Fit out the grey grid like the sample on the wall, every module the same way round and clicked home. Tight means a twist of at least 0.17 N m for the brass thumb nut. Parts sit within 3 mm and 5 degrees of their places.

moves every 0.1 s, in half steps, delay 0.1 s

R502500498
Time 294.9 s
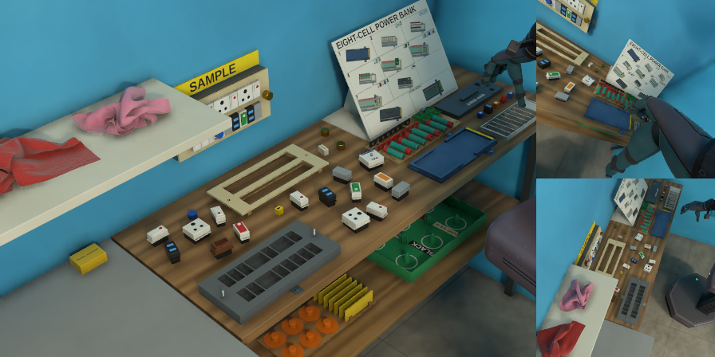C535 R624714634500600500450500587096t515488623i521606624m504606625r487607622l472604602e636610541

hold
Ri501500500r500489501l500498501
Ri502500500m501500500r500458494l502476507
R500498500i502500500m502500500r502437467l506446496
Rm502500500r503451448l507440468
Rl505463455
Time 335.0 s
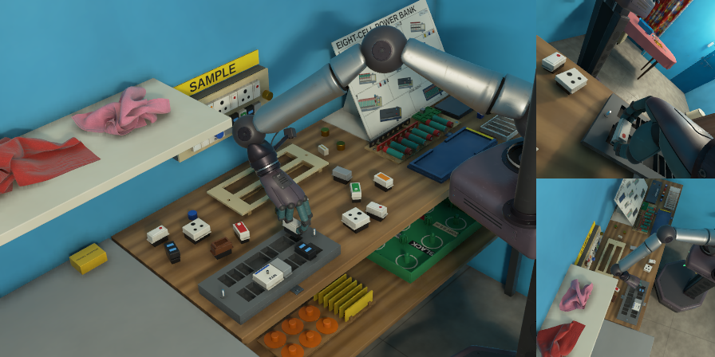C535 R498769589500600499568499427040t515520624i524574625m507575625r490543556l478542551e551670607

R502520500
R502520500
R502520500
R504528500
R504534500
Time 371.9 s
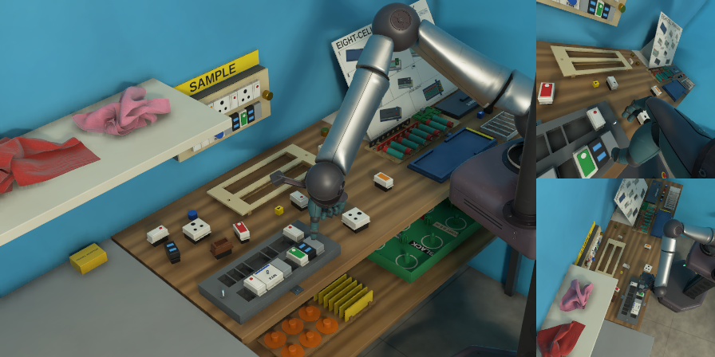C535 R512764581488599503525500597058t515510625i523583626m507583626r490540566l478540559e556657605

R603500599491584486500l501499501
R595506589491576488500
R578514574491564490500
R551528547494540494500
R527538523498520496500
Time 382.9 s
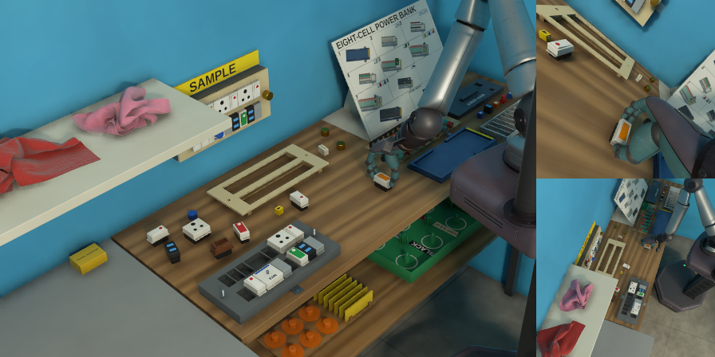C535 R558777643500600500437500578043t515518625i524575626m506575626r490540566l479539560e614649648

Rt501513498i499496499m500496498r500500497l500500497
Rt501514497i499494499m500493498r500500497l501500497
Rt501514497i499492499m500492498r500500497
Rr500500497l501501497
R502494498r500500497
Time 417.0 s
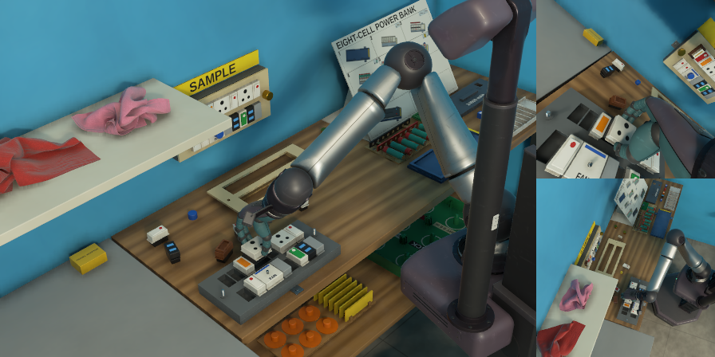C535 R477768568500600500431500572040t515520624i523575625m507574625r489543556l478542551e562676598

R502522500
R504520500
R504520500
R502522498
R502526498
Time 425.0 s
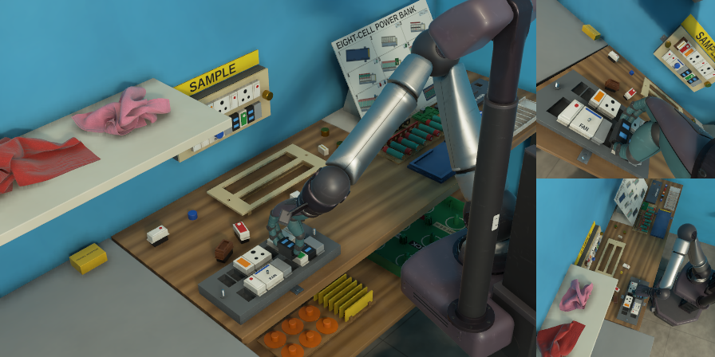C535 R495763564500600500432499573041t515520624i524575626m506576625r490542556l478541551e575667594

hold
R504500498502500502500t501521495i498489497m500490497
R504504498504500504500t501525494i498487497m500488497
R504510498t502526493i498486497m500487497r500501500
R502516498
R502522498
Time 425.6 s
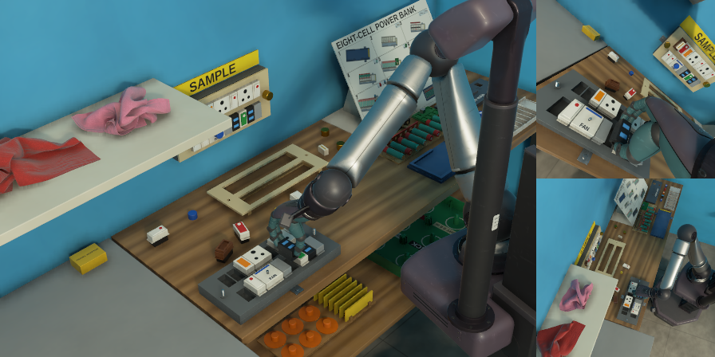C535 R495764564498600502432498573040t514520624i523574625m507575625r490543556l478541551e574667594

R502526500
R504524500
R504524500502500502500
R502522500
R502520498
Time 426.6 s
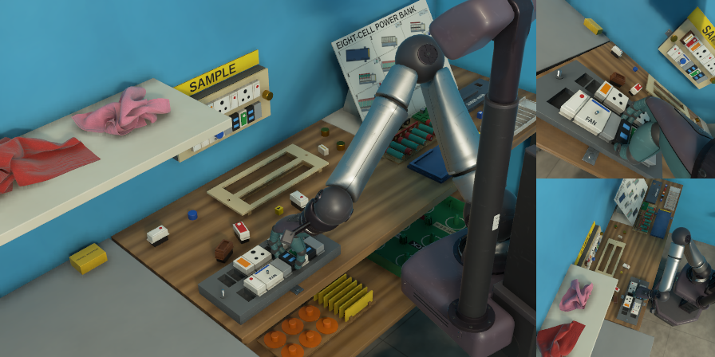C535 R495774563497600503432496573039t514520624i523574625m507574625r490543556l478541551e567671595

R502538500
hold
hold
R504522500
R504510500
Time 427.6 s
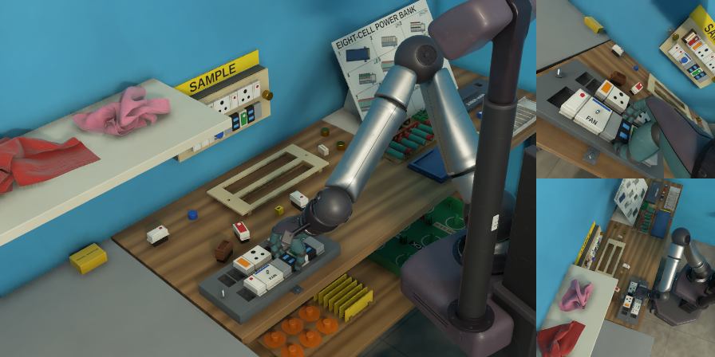C535 R495774563498600503432497573040t514520624i523574625m507575626r490543556l478541551e567671595

hold
R502496500t501513498i500493499m499493498
R502498500t499500500i500499500m500499500
Rt500498500i500502500m500502500
R502492500t500497500i499504500m500504500
R502470500t500497500i500504500m500504500
R502448500i500502500m500502500
R504452498e539472480
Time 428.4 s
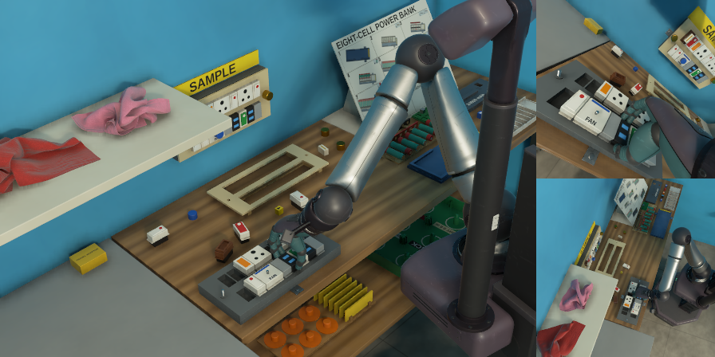C535 R495773564498600503432496573047t514516624i523578626m507579626r490543556l478541551e568670594

Rt500499500r500498503l500499501e526472469
R502492500t501498500r500499503l501498505e516474461
R489488515504486506500t501495500i500504500m500504500r500498506l500499504e524474467
R468474538513464517500r500500504l500499503
R449470551517438525500r500500504l500500502
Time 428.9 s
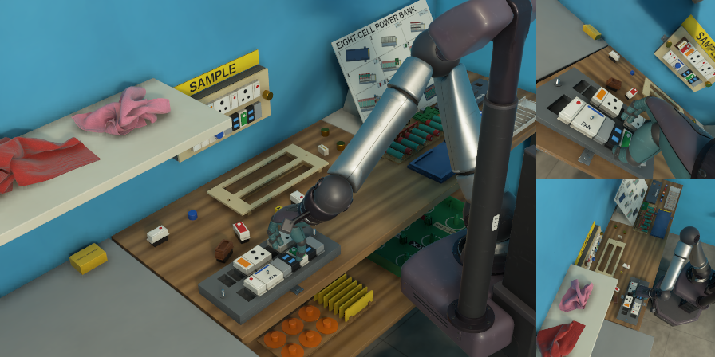C535 R495766564497600503430495572052t515513624i523580626m507580626r490541560l478540555e574664588

R436478547517414527500r500500502
R434490538511400521500r500500502l501500502e544528572
R435498530505394514500r500500502
R443500525500402508500l501500502
R453500521500418506500r500499501
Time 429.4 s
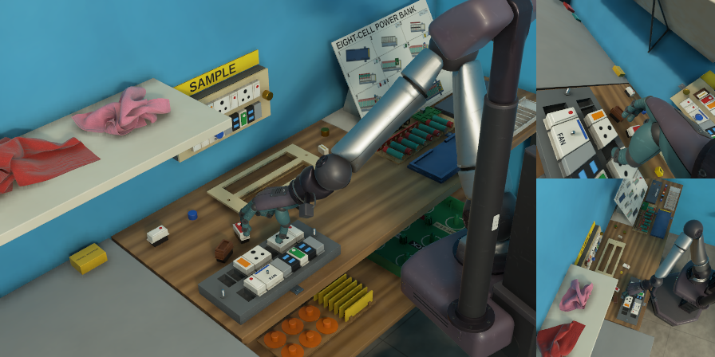C535 R482763573479598506406478525058t515511624i523583626m507583626r490541564l478539558e584665596

R451494517500422506500l500500501e446492461
R445492517500414504500e423514482
R439498523500400498500e401548517
R439506525504392494500e384578540
R445514523509398487500e376592533
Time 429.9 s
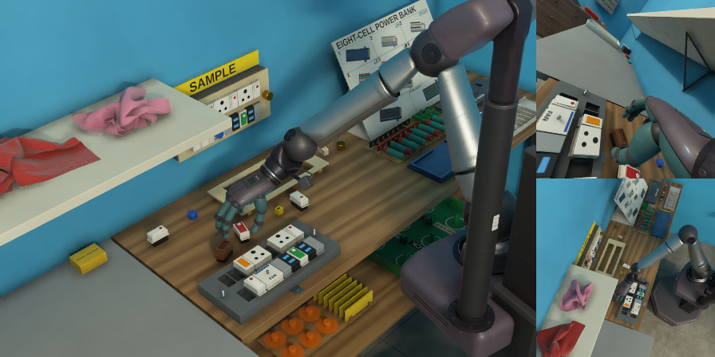C535 R467762577477597489415475454058t515510624i523583626m507583626r490540566l478539559e572667593

R453520517519412483500
R466526508527440481500
R480530501529468480500
R494526498523488487500
R500514498
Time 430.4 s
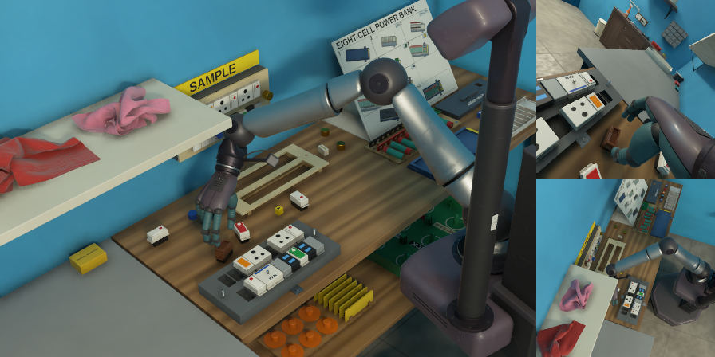C535 R458767580497600494454493411058t515510624i523583626m507583626r490540566l478539559e549683594

hold
hold
hold
R504506496
R504514494502500500500
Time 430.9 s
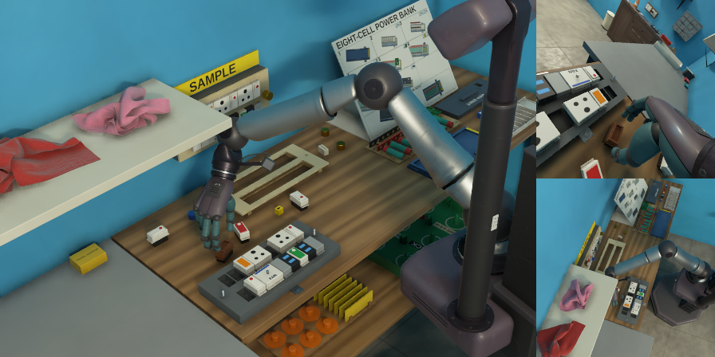C535 R457770581500600500455500411058t515510624i523583626m507583626r490540566l478539559e547683592

R504526494
R502530496
R504528498
R504522500t500501500m500499499
R502514500t500506500i500498500m500497499
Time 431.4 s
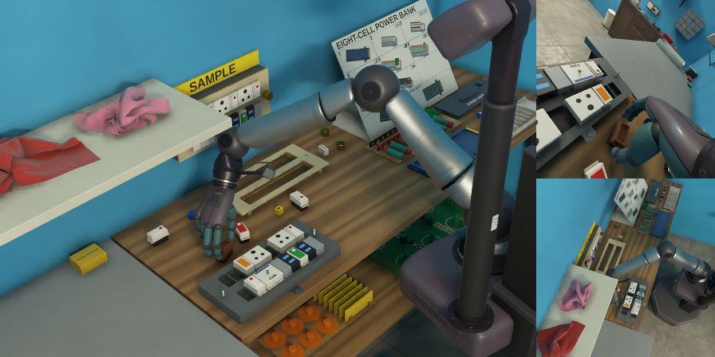C535 R458775580500600500455500411058t515510624i523583626m507583626r490540566l478539559e545685592

R502508500t500505500i500496500m500495500
R502504500t500512500i500489500m500488500
R502502500t500501500i500499500m500499500
Rt500506499i500498499m500498499r500500499
Rt500510498i500497499m499497499r500500497l501500498
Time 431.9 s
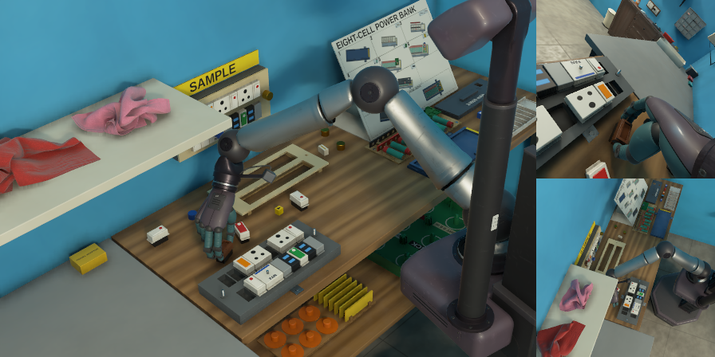C535 R458777580500600500455500411045t515517624i523577626m507577625r490540566l478539559e545686593

Rt501515498i500493499m499493499
Rt501513498r500500497l501501497
Rt501513498i499493499m500492498r500500497
R504494498i499492499l500500498
R504470498r500500497l500500498
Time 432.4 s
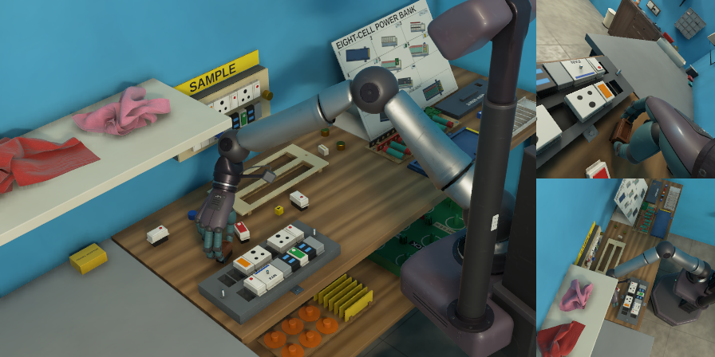C535 R458777580500600500455500411041t515520624i523576625m506576625r490540561l479540556e545686593

R504442500500504500500i500493499l500500498
R512416503500526500500
R523406509500552500500r500501498l500501498
R535420512500580500500
R541442512500598500500
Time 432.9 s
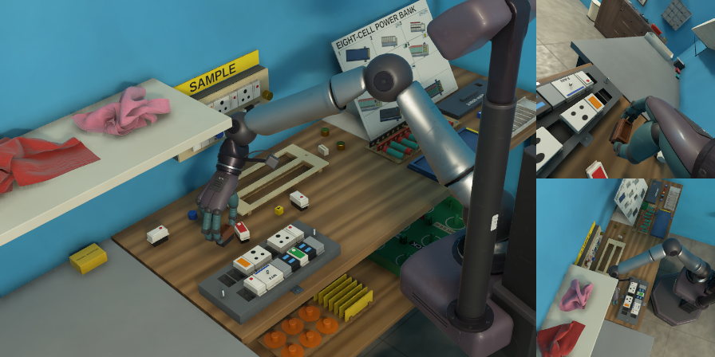C535 R460763581500600500439501421041t515520624i524576625m506575625r490541558l478541553e551678590

R544460496500606500500r500501498l500501498
R543464472500604502500
R537464440500590502500
R529462412500572502500r499502499
R520464391500554502500
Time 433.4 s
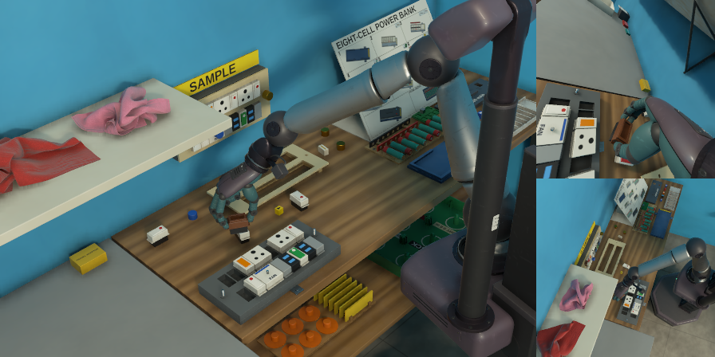C535 R468754576500600500401500484041t515520624i524576625m506575625r490542556l478542551e569659570

R512468383500544500500
R504480392500542500500
R497492410500544500500
R486510435500554500500e481512405
R476526461498566500500e458526396
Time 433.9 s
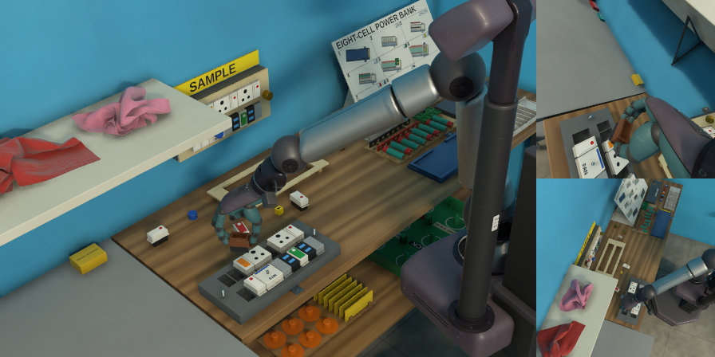C535 R470750553500600500402500520041t515520624i524576625m506575625r489543555l478542550e575655547

R463542488500576500500
R458552508500578502500
R465552516502568502500
R475546515500550502500
R487528511500528502500
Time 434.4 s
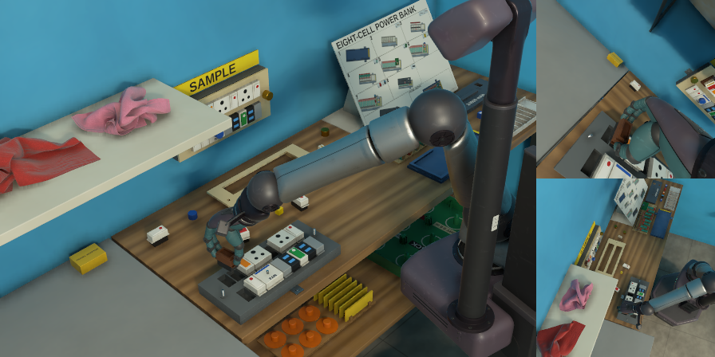C535 R462760552500600500426500567041t515520624i524576625m506575625r489543555l478542550e563664525

R496514506500512500500
R500502502
hold
hold
R502502498498500500500t501517497i499492499m500492498
R504506498496498500500t502524494i498488498m500488497r500500501
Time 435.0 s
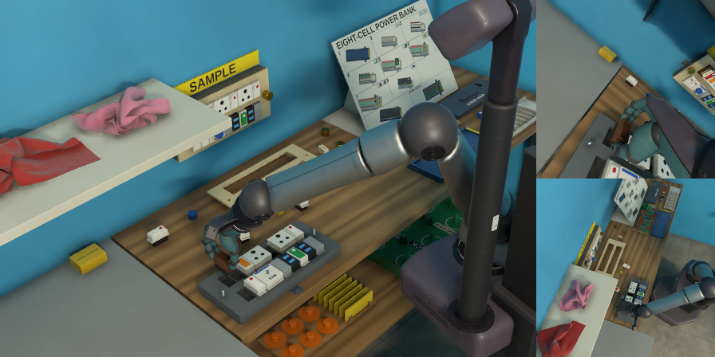C535 R461763553500600500432500573041t515520624i524576625m506575625r489543555l478542550e558668521

R504512500t502525494
R504516500t502526493i499486498m499487497
R502522500
R502526500
R502526500
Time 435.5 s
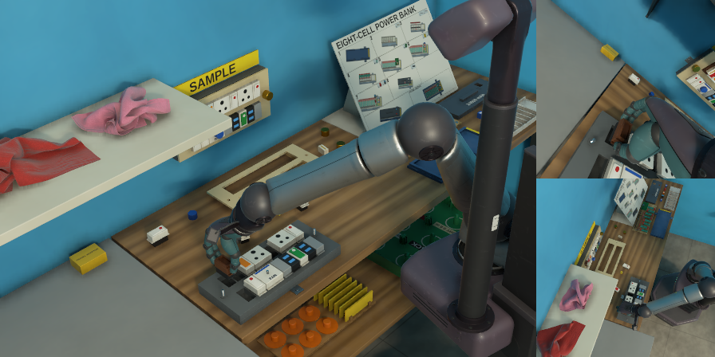C535 R461766553500600498431501572040t515521624i523575626m506575625r490543556l478542551e557668521

R502524500
R502520500
R502520502
R502520502
R502524500
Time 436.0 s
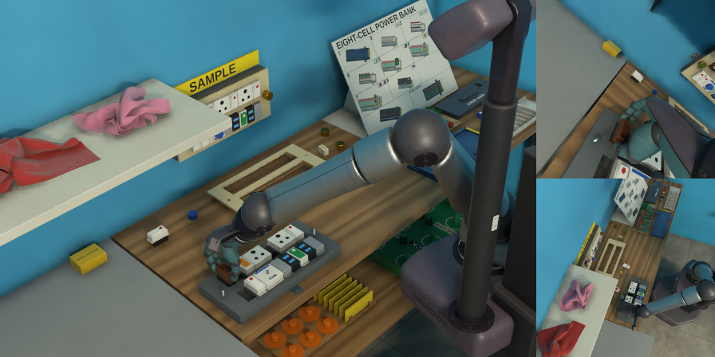C535 R461771553500600498431501572040t515521624i523575626m506575625r490543556l478542551e555671520

R502528498
R502534498
R504534498
R504540498
R504540498
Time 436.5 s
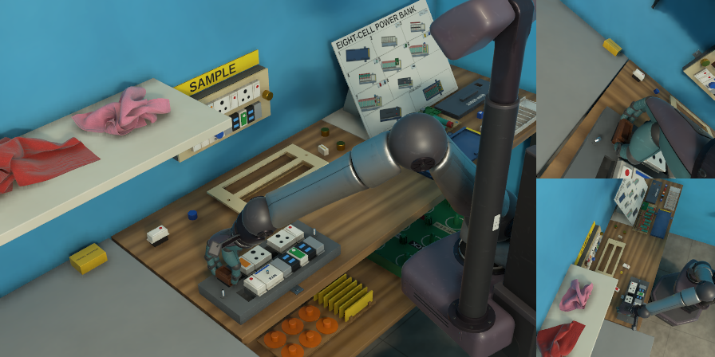C535 R460774553499600498431501572039t514521624i523575626m506575625r490543556l478542551e553672519

R506536498
R506520496
R506508498
R506498498
R506490498
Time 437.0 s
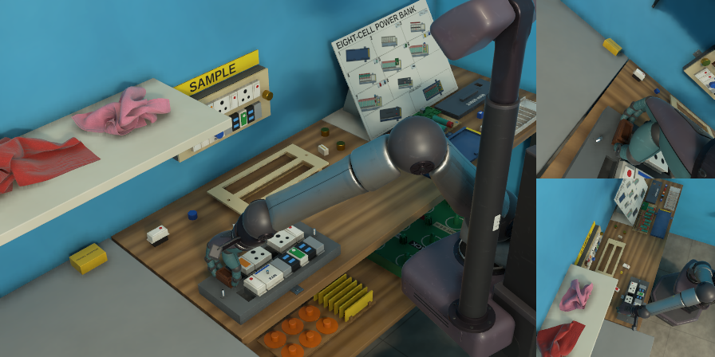C535 R460775553499600499431500573040t514519624i523574625m506574624r490543556l478542551e553673518

R504488498
hold
hold
hold
R502494500t501513497i499493498m500493498
R502496500t500499500i500499500m500499500
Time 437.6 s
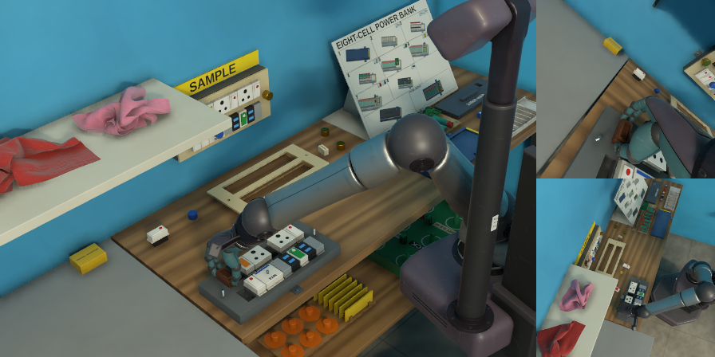C535 R461774553500600499431501572040t515520624i523575626m506575625r490543556l478542551e554672519

Rt500498500i500502500m500502500
R502492500t500496500i500504500m500504500
R502472500t500495500i500505500m500505500r500499502l500499501
R502452506t500497500i500502500m500503500
R508444540t500494500i500504500m500504500r500497504l501498505
R514454581500502500500r500499503l501499504
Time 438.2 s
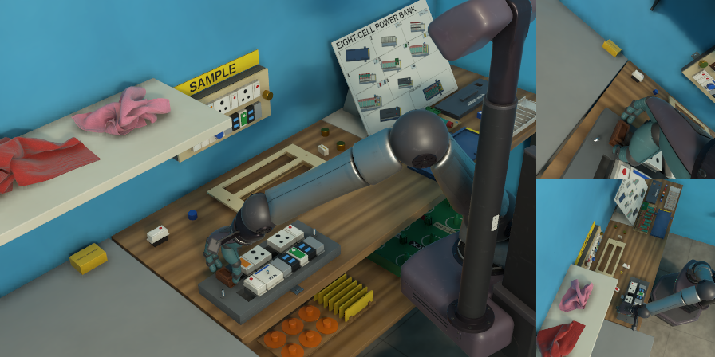C535 R461770553500600498431501572051t514515624i523580626m506580625r490542558l478541551e555670520

R520472617500506500500t501497500r501497504l500500504
R523486635500510500500r501498503l501499504
R526492641502520500500r500499503l501499504
R525494639502530500500
R523502623502542500500r500501501
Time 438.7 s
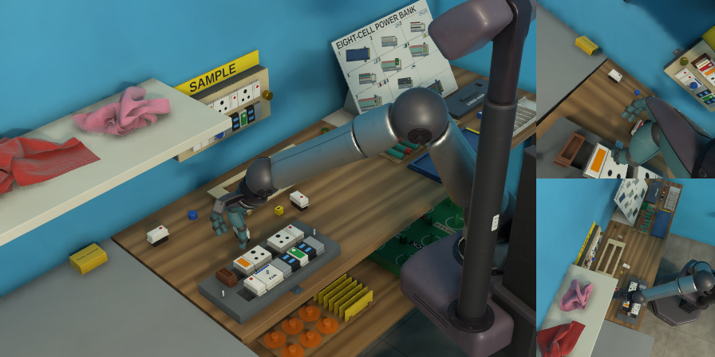C535 R464764577500600498436501576058t515511624i523583626m506583625r491539563l479539558e556666532

R520512603502546500500r500501501
R514528565504534500500r500501501
R508536532502518500500r500501501
R505528510r500500501
hold
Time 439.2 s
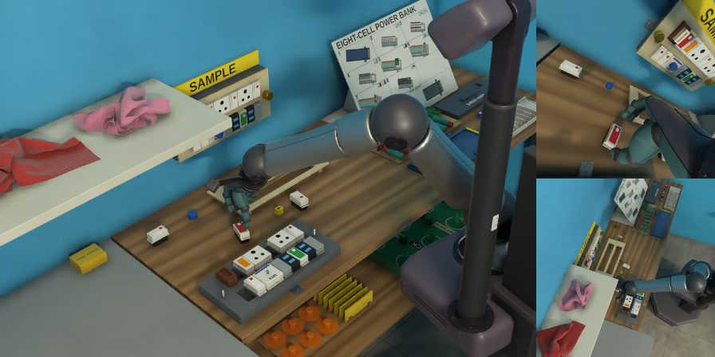C535 R467768597500600500458500591058t515511624i523583626m506583625r490540565l479539559e548671534

hold
hold
R502520498502500500500
R502538498
R502542498
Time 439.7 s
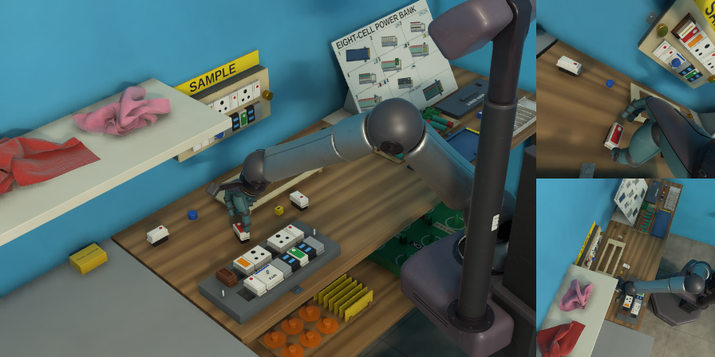C535 R467770597500600500458500591058t515511624i523583626m506583625r490540566l479539559e546672534

R502528500
R502516500t500505500i500498500m500498500
R502508500i500496500m500495500
R502504500t500512500i500489500m500488500
R502502500t500501500i500498500m500498500
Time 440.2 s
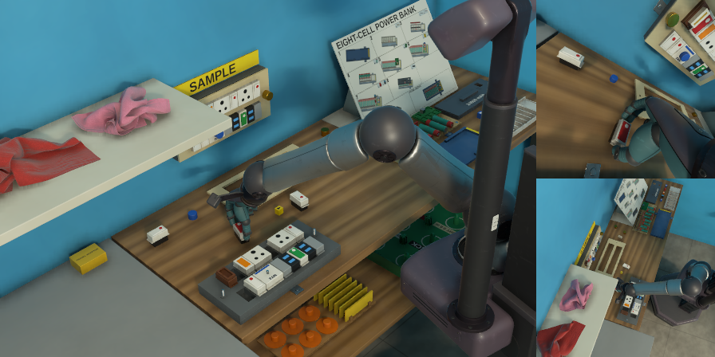C535 R467777597500600500458500591050t515515625i523580626m506579625r490540566l479539559e543675532

Rt500506499i500497499m500498499r500500499l500500499
Rt500510498i500497499m500497499r500500497l500500497
Rt501515497i500493499m500493498
Rt501513498r500500497l501501497
Ri499492499m500492498r500500497
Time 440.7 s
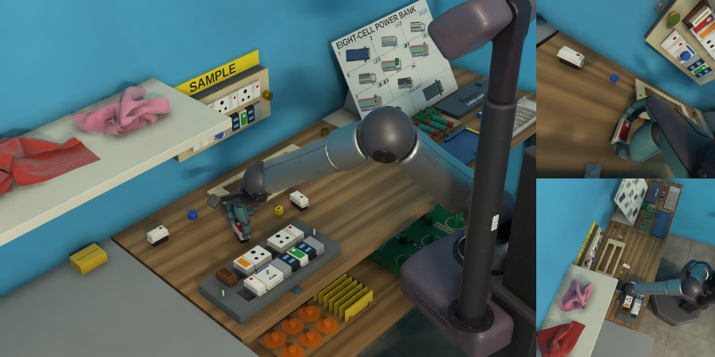C535 R467778597500600500458500591041t515520624i524576625m506576625r490540563l479539557e542676532

R502494500t501513498r500500497l501501498
R504476500r500500497l500500498
R504450498r500500497l500500498
R501422486500498500500
R498410466r499501498l500501498
